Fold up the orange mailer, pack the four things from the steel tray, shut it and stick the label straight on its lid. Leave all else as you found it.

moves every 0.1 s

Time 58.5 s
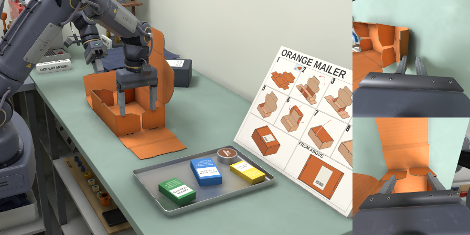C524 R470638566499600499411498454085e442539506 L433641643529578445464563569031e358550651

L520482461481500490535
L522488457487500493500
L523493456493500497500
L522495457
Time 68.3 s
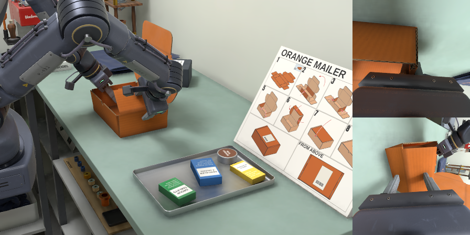C524 R472635570464563569471423556066e453551483 L448651619549583526453500588009e390533580

R497501504499499499500
hold
hold
R497503501493501497493
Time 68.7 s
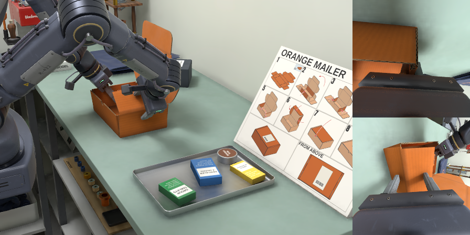C524 R472636571464564568470423556066e453550483 L448651619549583526453500588009e390533580

R497505501487502494491
R497506502485501492500
R498506502484500491500
R500507502484502489500
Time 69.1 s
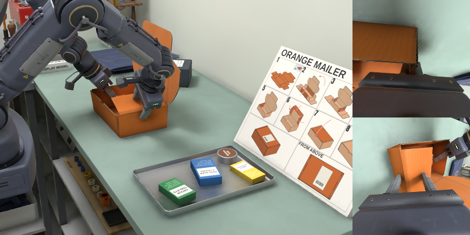C524 R471638572472580554464440571058e448544492 L448651619549583526453500588009e390533580

R502506503485504485496
R504508503487506480500
R505510503490507476495
R503511501492507475500
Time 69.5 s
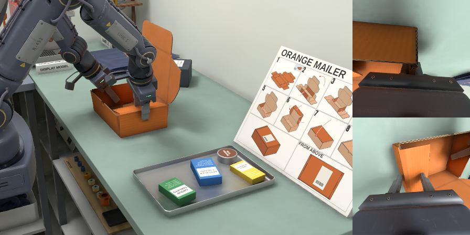C524 R473641572500592538457466583049e438535502 L448651619549583526453500588009e390534580

R502513500493506475493
R500516499494504476500
R498518499494502478492
R499518497494501482500
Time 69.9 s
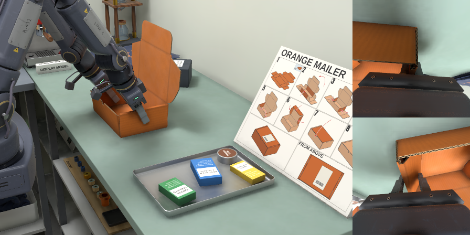C524 R474647572535589529455489588036e422530524 L448651619548583526453500588009e390534580

R499519498495501485500
R500514498497501490500
R500504498499500496494
R501499496
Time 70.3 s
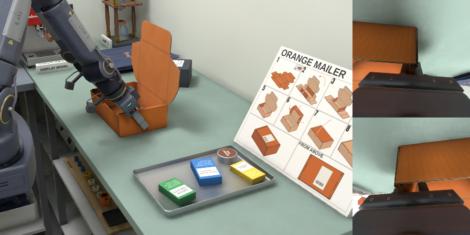C524 R474652571548584525454500589030e409534542 L448651619548584526453500588009e390533580

R502498495500500500490
R502498493500500500490
R502498493500501500490
R502499494499501500490
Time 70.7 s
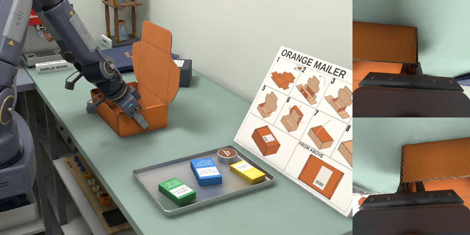C524 R475651569548584526454499589017e411533540 L448651619549584525453500589009e390533581

R501499497499500499492
R501500498499500499493
R500499499499501500495
R500499500500501500495
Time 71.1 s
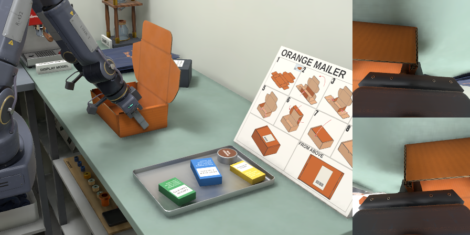C524 R475651568548584525454500589009e411533540 L448651619549584525453500588009e390533581

hold
hold
R500500497497501499513 L499501503503501502513
R501500495495501498500 L500500505505501503500
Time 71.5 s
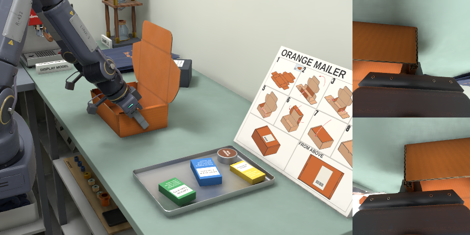C524 R475651568549584524454501589009e410534541 L448651619548583526454499589009e390534580

R503499493494501497500 L498499508506501504500
R504499491494501497500 L495499509506500504500
R502501492495501498500 L496500506
R500502495 L497502503503499501500
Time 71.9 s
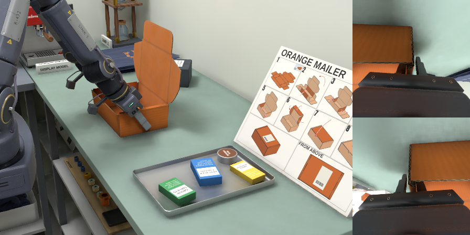C524 R476651567551584520454506588024e408534543 L448651621546584529455493589023e390534578

R501504496 L497504503
R501507496 L497508503
R501510496 L497511503500499501500
R501513496499501500500 L497513503499499501500
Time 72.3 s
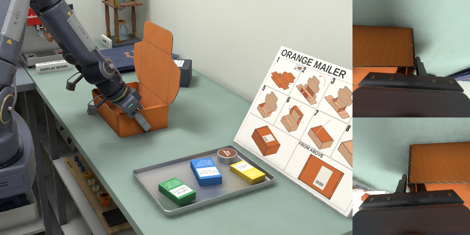C524 R476652567551584520454507588024e408535545 L448652621546583530455493589022e392535577

R501512496 L497512503
hold
hold
hold
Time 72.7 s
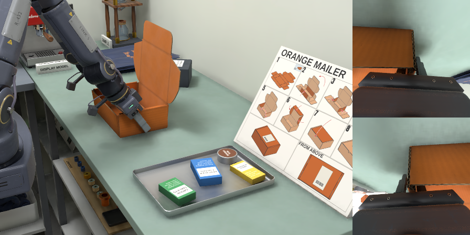C524 R476652567550584520454506589023e409535544 L448652621544585529455494589022e392535580

L499509504502500498500
R502509496500500498500
hold
hold
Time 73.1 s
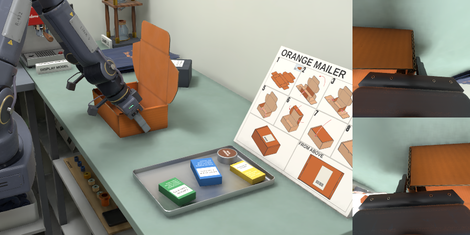C524 R476653567549585520454506589023e410535543 L448653621544585528455494589022e392535580

hold
hold
R498497500502501502508 L499496498497500499508
R493484503504501505500 L499483493493499499500
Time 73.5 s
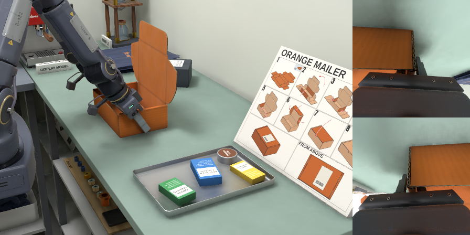C524 R475652567547586520455504589022e411534541 L448652620543586527455495589022e390534583

R488471501504500503500 L494471490495500498500
R482465495 L486466489
R481464491e478479466 L482464490
R484465488e481481461 L482465492501501499505
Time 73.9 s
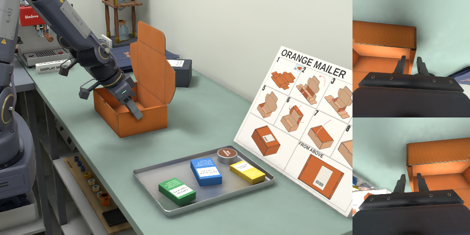C524 R469639566544587523454500589031e405525525 L443639616545587523455500589030e374525589

R498465474e490484448 L485471497500508500500
R513469459500500500540e502489439 L488480503500516501500
R528483451500500500540e515497445 L491487507500522502500
R536496450499499500527e522503459 L493489505501525502500
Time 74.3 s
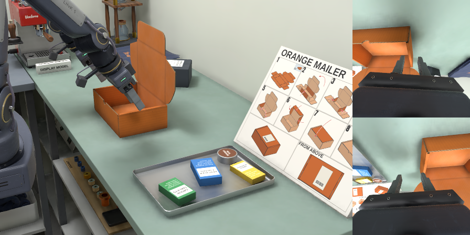C524 R474627550544586523454500589059e406520501 L438629617547587513474499597035e357521604

R534502457496492502500e524506469 L494490506501526501500
R530502463493484503500e523507474 L494491507501527501500
R525502470491478504500e522508481 L494493508500526502500
R524502471490474505500e523509487 L494493508500528502500
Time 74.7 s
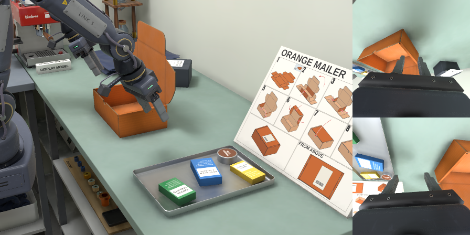C524 R487628534536590524437505577072e416523490 L435626620547588495513498599035e348524618

R524502472489473505500 L494494508501528501500
R524502472489472504500 L494495509501527501500
R525501472489472505500 L494496510500527501500
R525501473489473505500 L494496511500528501500
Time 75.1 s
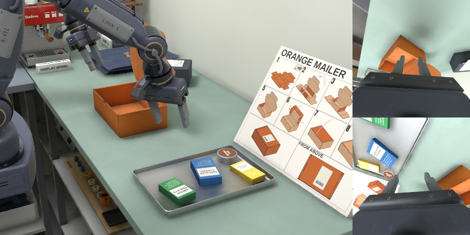C524 R498628522519596520411508545072e426528488 L433623624540589478551499586035e347526624

R526501473489473505500 L494496511501528501500
R526501473489473504500 L493496511501527502500
R526501472489473504500 L493496511501527502500
R525502473490473505500 L493497511501526501500
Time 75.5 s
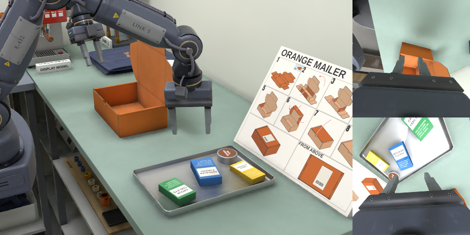C524 R510629511506599509400506505072e438535490 L431622628526590465581500559035e350529629

R523515476491478504500 L495498507500517501500
R518530482493485502500 L497499502500506501500
R510524489496491501500
R503509496
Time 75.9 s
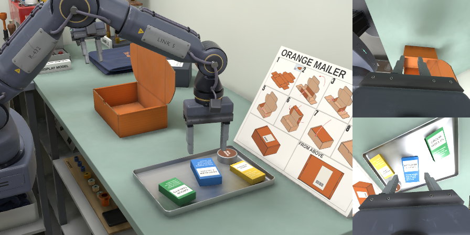C524 R518638503499600500402499479072e448544491 L430621630519591462589500545035e352531631

hold
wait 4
L499500500
hold
hold
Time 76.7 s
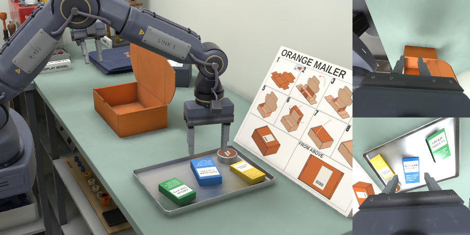C524 R518638503500600500402500479072e448544491 L430621630519591462589500545035e352531631

R498515503
R497529505
R497531504 L499500500
R498524502501500500497
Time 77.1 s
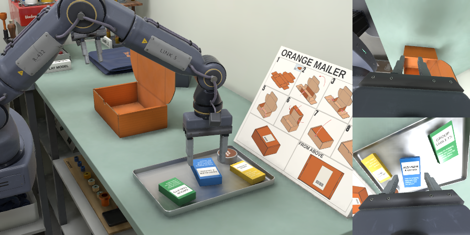C524 R517647504500600500402500479072e452547493 L430621630519591462589500545035e352531631

R498519500
R499516499
R499509500
R499502500500500499497
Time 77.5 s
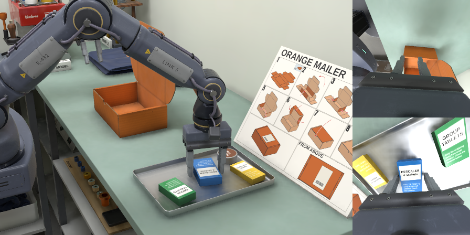C524 R517654504499600501402500479069e454550493 L430621630519591462589500546035e352531631

hold
R500499500500500500497
hold
R499499500500500500497
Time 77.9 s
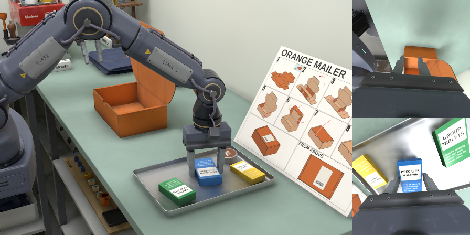C524 R517654504500600500402500479063e454550493 L429621630519591462589500545035e352531631

hold
hold
hold
R499499500500500500497
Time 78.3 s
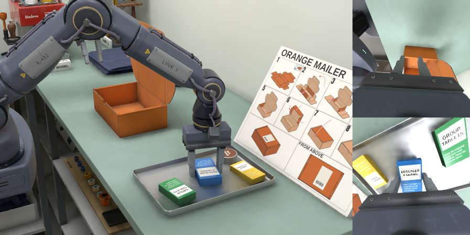C524 R517654504500600500402500479057e454550493 L429621630519591462589500545035e352531631

hold
R499499500500500500497
hold
R499499500500500500497
hold
R499490500
R499474500
